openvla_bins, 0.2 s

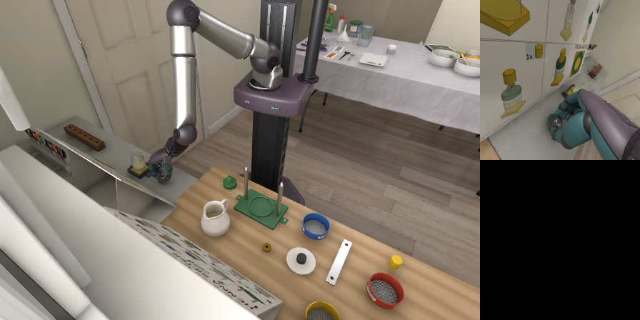R -293 62 1048, 0 75 66, -97 -15 17, 24, tips 15 28 124, 21 66 125, 4 66 125, -12 67 122, -28 69 109. Base. Camera 771, 0 -75 -66

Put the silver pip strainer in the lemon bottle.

128 128 128 128 128 128 64 128 128 128 128 128 128 128 128 128 128 128 128 128 128 128 128 128 128
